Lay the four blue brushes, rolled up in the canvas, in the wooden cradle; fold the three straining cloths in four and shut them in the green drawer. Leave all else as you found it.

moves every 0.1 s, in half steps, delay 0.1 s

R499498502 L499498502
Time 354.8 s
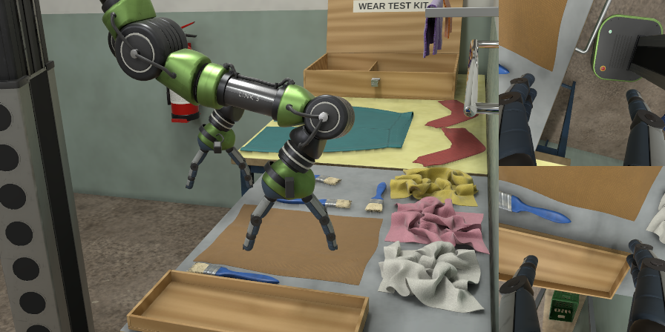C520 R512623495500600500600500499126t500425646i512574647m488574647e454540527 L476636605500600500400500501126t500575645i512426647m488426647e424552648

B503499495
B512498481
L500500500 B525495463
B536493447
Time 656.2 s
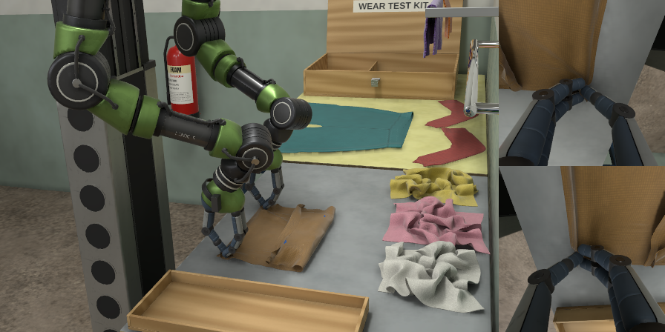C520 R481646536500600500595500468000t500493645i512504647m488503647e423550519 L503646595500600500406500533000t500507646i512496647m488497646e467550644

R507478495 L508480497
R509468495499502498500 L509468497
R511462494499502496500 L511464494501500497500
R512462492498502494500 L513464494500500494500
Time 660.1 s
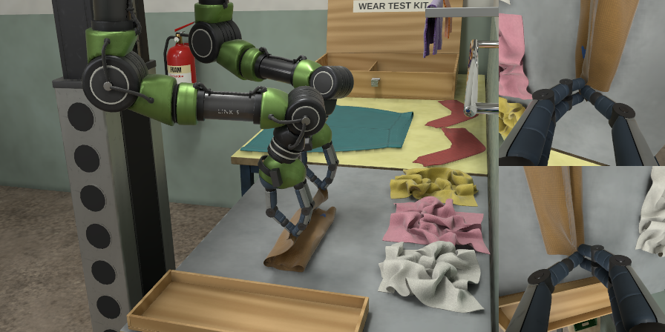C520 R517629521518598493593480468000t500494645i512504647m488503647e439553523 L537630581519598494407520532000t500507646i512496647m488497646e478553632

R520538491503500509500 L521536493503500509500
R515538495503500509500 L517536494503500509500
R511534496503500508500 L511534496503500509500
R508528497502500506500 L508528497
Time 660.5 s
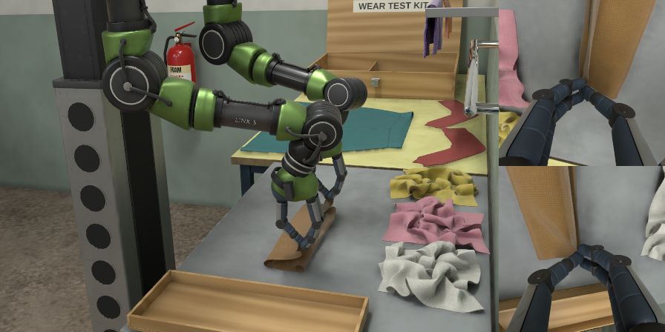C520 R521636519513599495594486468000t500494645i512504647m488503647e448553523 L541636579513599495407514533000t500507646i512496647m488497646e484553626

R506522498501500504500 L504520499502500506500
L500512500
R500506500501500502500
hold
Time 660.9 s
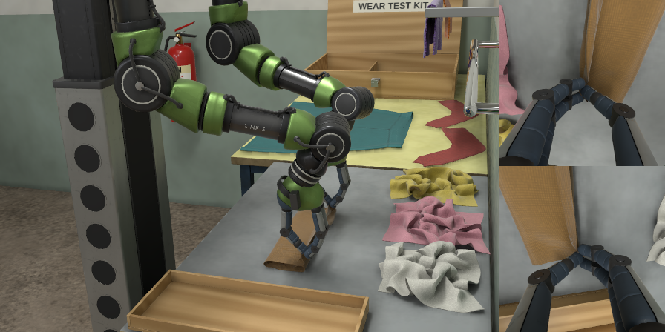C520 R522640519510599496594489468000t500494645i512504647m488503647e452553522 L542640579510599496406510533000t500507646i512496647m488497646e488553624

hold
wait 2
R500500500 L500500500
R502502499 L502502499
R506504498 L506504498
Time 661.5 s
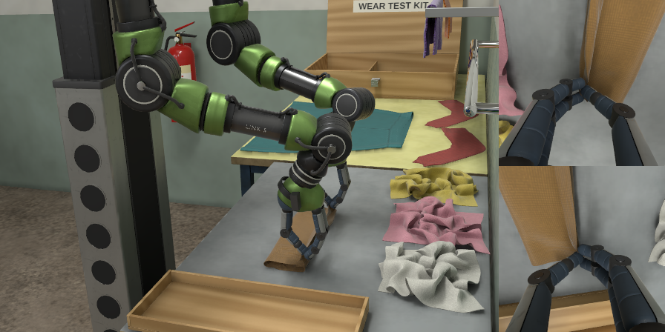C520 R522640519510599496594490468000t500494645i512504647m488503647e453553522 L542640579509600497406510533000t500507646i512496647m488497646e489553623

R509504495501500502500 L506504498
R511504494 L508506497
R511504494 L508506497
R509506497 L508506497501500502500
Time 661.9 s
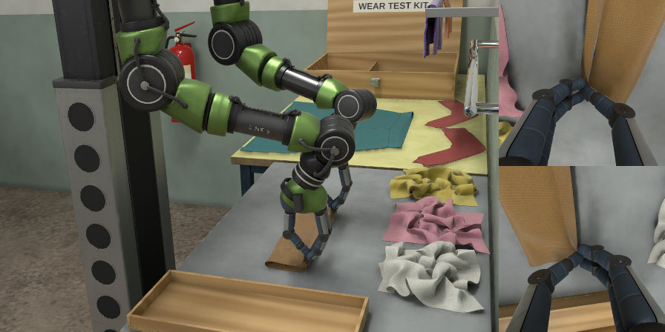C520 R524641518509600497594490468000t500494645i512504647m488503647e455553522 L543641578509600497406510533000t500507646i512496647m488497646e490553623

R508504497 L506504498
R506504498 L504502499
R503502497 L503502501
hold
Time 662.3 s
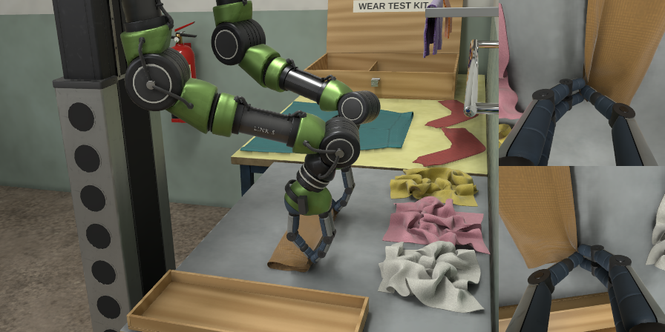C520 R525642518509600497594491468000t500494645i512504647m488503647e457553522 L544642578508600497406509533000t500507646i512496647m488497646e492553621

hold
R500500500
hold
hold
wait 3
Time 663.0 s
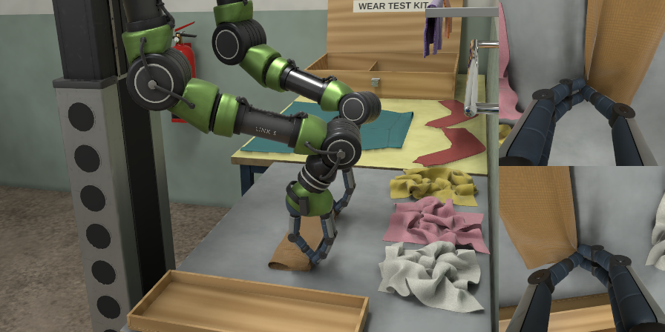C520 R526642518509600497594491467000t500494645i512504647m488503647e458553522 L545642578508600497406509533000t500507646i512496647m488497646e492552621

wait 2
R500500500t500519489i500485492m500486492 L500500500t500479488i500516491m500513492
R504500499501500502500t500505496i500498497m500499497 L504500499t500493494i500503496m500501497
R508502497t500489500i500511500m500514500 L508502497t500510499i500489500m500489500
R509502497t500485501i500517500m500513500 L509502497t500514500i500483500m500488500
R511502496500500500500t500482501i500519500m500518501 L511502496t500518501i500482501m500481501
R511502496t500490501i500511501m500511501 L511502496t500510501i500490500m500488501
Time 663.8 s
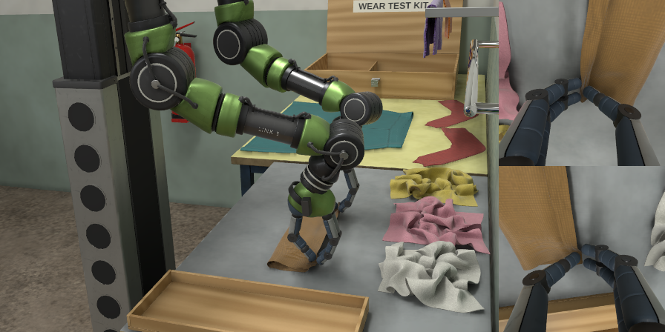C520 R527642517508600497594492467009t500486645i512512646m488512646e460552522 L546642578508600497406509533008t500514645i512488646m488489646e493552620

R513502495t500497500i500504500 L513502495
R515502495m500502500 L513502495
R517502494 L517500494
R519502493 L519500493
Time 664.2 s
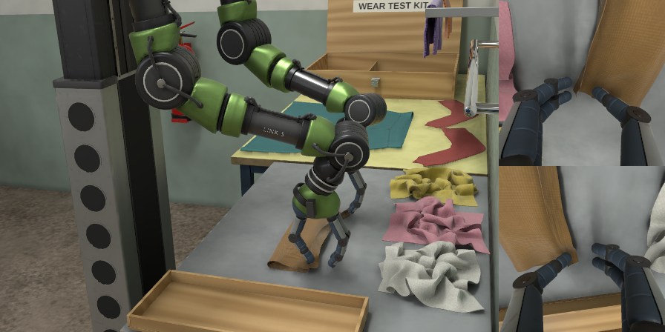C520 R529643516508600497594491467028t500477645i512522646m488522647e462552521 L548643577508600497406509533028t500524646i512478646m488478646e495552619

R519502493 L521502493
R521502493 L521502493
R521502493 L523502492
R521502493 L521502493
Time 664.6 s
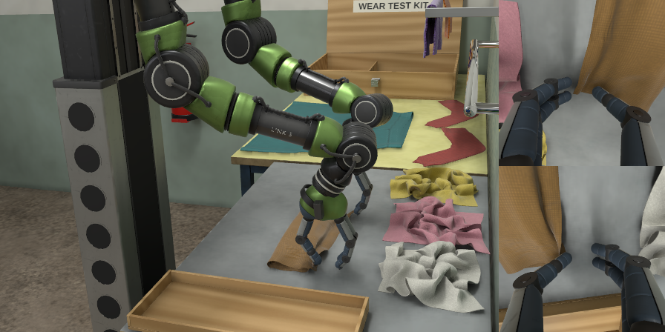C520 R532643515508600497594491467028t500477645i512522646m488522646e466551521 L551643576508600497406509533029t500524646i512478646m488478647e498551617

R523500492 L521500493
R523498492 L523500492
R521498493 L521498493
R521496493 L519498493
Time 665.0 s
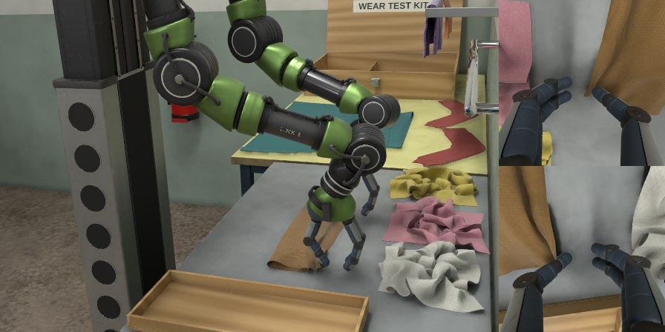C520 R536644514508600497594492467028t500477645i512522646m488522646e470550520 L555644574508600497406509533029t500524646i512478646m488478647e502550615

L513496495
hold
hold
hold
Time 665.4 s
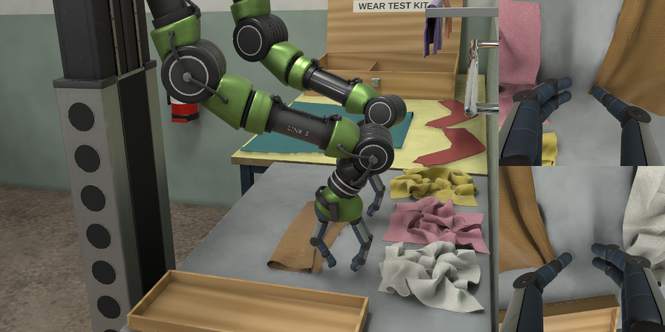C520 R539644513508600497594492467028t500477645i512522646m488522646e473549519 L558643573508600497406509533029t500524646i512478646m488478647e504550613

hold
hold
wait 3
R497488503499500496500t500491500i500509500m500509500 L501488502499496498500
R496474508498500494500t500483500i500517500m500517500 L502478506499494496500
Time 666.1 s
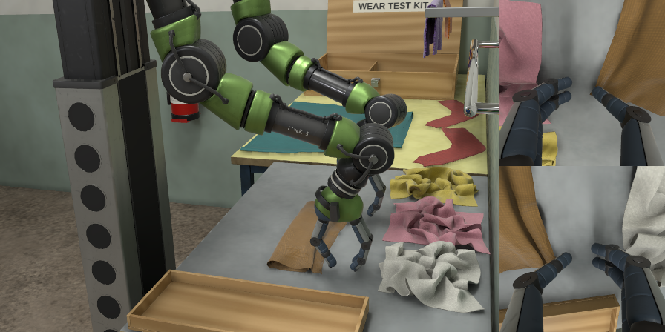C520 R539644513508600497594491467028t500477645i512522646m488522646e473549519 L558643573508600497406509533029t500524646i512478646m488478647e505550613

R493458515497500491500t500476500i500524500m500524500 L506464513497488492500
R491450524496500489500t500474500i500527500m500526500 L507456521495484493500
R485452537t500481500i500520500m500520500 L509460526495476493500
R481462549 L511468530494470496500
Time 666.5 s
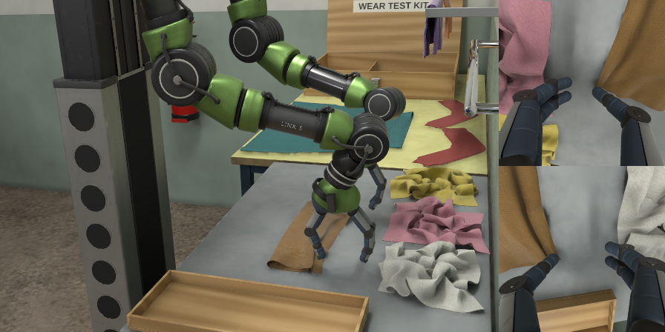C520 R538639515512599496594487468075t500453646i512545647m488546647e467551521 L559639575511599496405512528029t500524646i512478646m488478647e501551616

R478474558 L512480534496464499500
R477484563 L511486537494462502500
R476490564i500501500 L511488538494460502500
R474492566 L509490539494460502500
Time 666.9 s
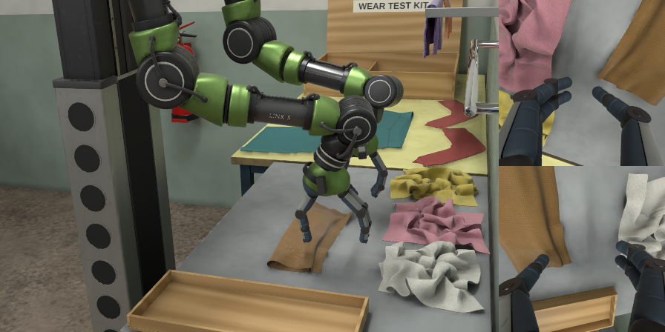C520 R535634523514599495593485468097t500443646i512556647m488557647e461552522 L561635580513599496401513510029t500524646i512478646m488478647e498552619

R472492565 L509490539496460499500
R472492567503500501500 L510492541496460501500
R474492564 L510492541496460501500
R474494564 L510492541494460502500
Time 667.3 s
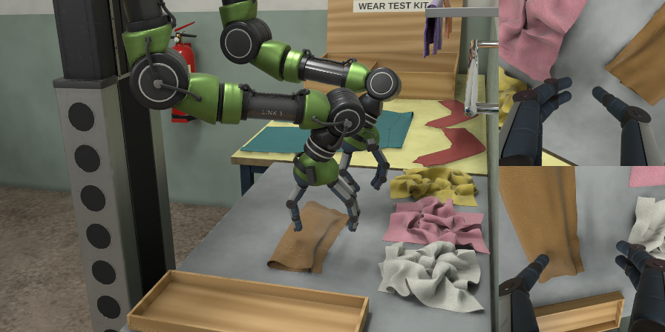C520 R532632533514599495593485468097t500443646i512557647m488557647e457553524 L563633586513599496402513488029t500524646i512478646m488478647e496552622

R474500564502502506500 L510492541494460502500
R476504564505502507500 L510490541494460500500
R475510557506502511500 L511490538494462500500
R477512550506502511500 L508492535496466501500
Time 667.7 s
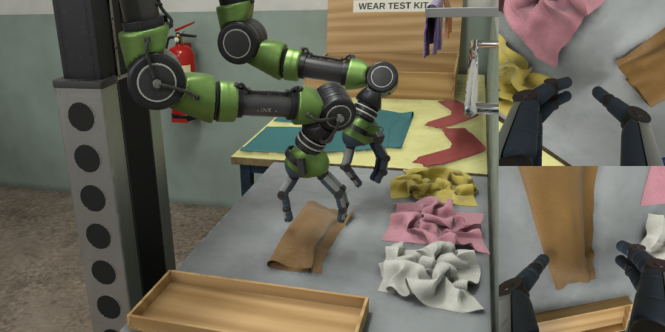C520 R528632543512599495594487467097t500443646i512557647m488557647e455553524 L565632592513599496406511466029t500524646i512478646m488478647e494552624

R480512541504502511500 L505494528496474501500
R485510531 L503496520498480501500
L502496512
L500498506
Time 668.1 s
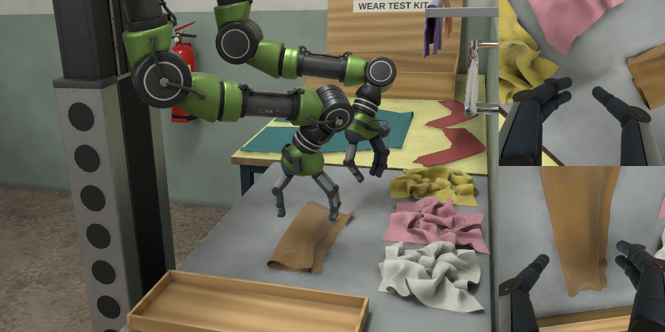C520 R525634551506600498594494466097t500443646i512557647m488557647e457553525 L566631597513599495413509451029t500524646i512478646m488478647e492553625

hold
hold
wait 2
R498504501501500502500
R496510501503500503500
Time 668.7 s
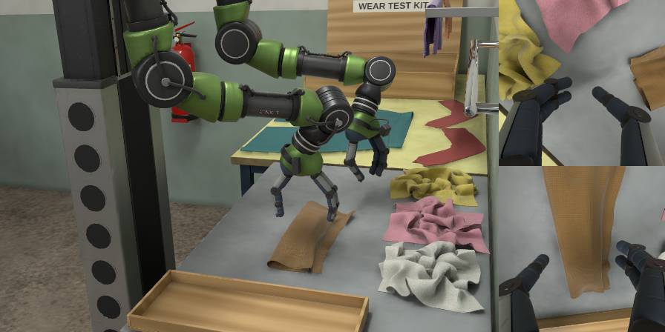C520 R524634552505600498594494466097t500443646i512557647m488557647e458553525 L566631598513599496414509449029t500524646i512478646m488478647e492553626

R496518501504500505500
R496524499505500507500
R496528499503500508500
R496530499503502508500
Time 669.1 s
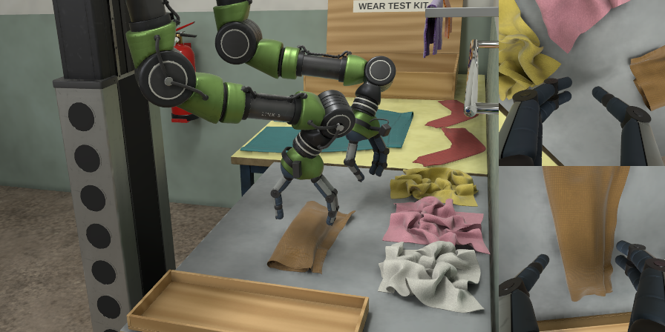C520 R524637552503600499594497466097t500443646i512557647m488557647e460552526 L566631598513599496414509449029t500524646i512478646m488478647e492553626

R497530499
R498528501
R497528499
R498524501
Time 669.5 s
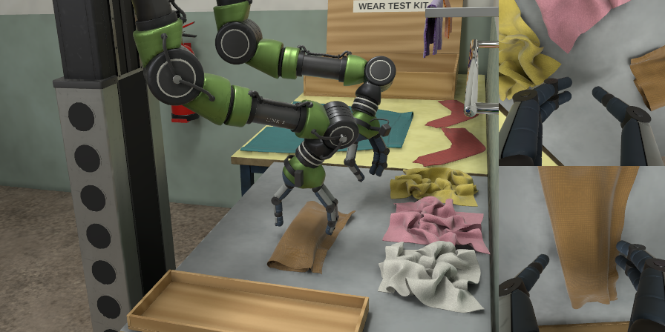C520 R524642552500600501594501465097t500443646i512557647m488557647e463552527 L566631598513599496414509449029t500524646i512478646m488478647e492553626

R498520501
R500514500
hold
hold
